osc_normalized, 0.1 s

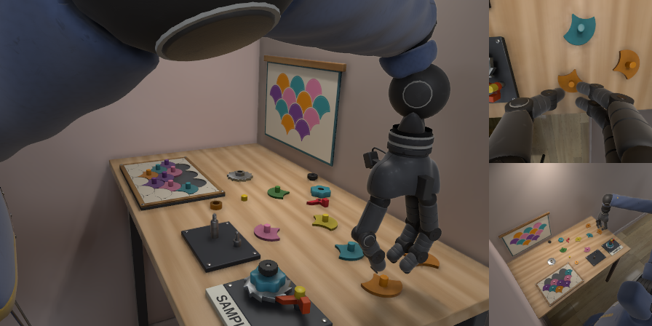R 700 -545 64, 0 1 -100, 98 -21 0, 19, tips 0 -22 177, 15 20 178, -15 20 178. Base. Camera 224 -878 395, 49 81 -32, 86 -51 2

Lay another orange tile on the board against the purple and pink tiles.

[0.001, 0.000, -0.006, 0.003, 0.005, -0.005, 0.75, 0.000, 0.000, 0.000, 0.000, 0.000, 0.000, 0.000, 0.000, 0.000, 0.000, 0.000, 0.000]
